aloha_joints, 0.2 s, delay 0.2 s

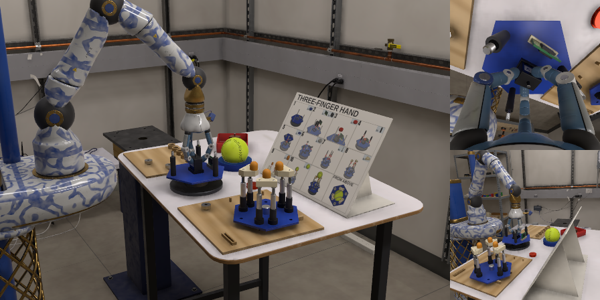R joints 10 24 1 114 -3 43 84, 462 -71 96, -3 -3 -100, 0 -100 3, 26, tips 0 -19 145, 18 11 145, -20 11 145. Torso joints 561. Base. Camera -172 -1566 650, 42 85 -31, 89 -45 -1
[0.173, 0.422, 0.019, 1.989, -0.054, 0.753, 1.458, 0.18, 0.000, -0.019, 0.145, 0.018, 0.011, 0.145, -0.020, 0.011, 0.145, 0.561, 0.000, 0.000, 0.000]

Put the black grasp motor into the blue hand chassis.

[0.173, 0.422, 0.019, 1.990, -0.054, 0.752, 1.459, 0.21, 0.000, -0.021, 0.145, 0.020, 0.012, 0.146, -0.022, 0.012, 0.146, 0.561, 0.000, 0.000, 0.000]
